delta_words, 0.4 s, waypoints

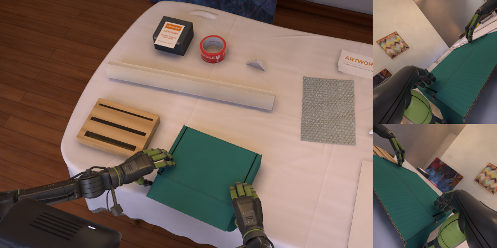R 62 1284 519, -9 83 55, -14 -56 82, 85, tips 14 -4 124, 21 97 125, 4 97 126, -13 97 122, -27 96 107. L -165 1284 630, 50 83 27, -72 56 -40, 85, tips 15 4 124, 21 -97 126, 4 -97 126, -13 -97 122, -27 -98 106. Base. Camera 1353, -6 85 53, 100 7 0

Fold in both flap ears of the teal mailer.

R left 11 down 3 away 2 tipnear 2 tipright 1 close 1t501501500i499500500m500499500r500500500l500502499 L right 8 down 3 near 8 tipnear 1 tipleft 2 open 1t502500501i500500500m500500500r500500500l500500501 B500500500
